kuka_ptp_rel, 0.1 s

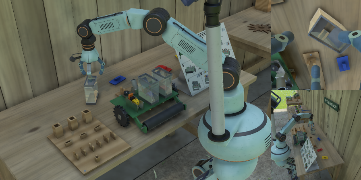R joints -16 43 57 -2 72 73, 604 178 165, 1 0 -100, 56 -83 0, 80, tips 0 -48 146, 42 24 146, -42 24 146. Torso joints 264. Base. Camera -474 1274 1054, 50 -67 -55, -82 -57 -4

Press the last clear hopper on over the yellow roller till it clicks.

PTP_REL {A1 0.22, A2 0.48, A3 -0.82, A4 0.22, A5 0.20, A6 0.31}
GRIP(80.2)
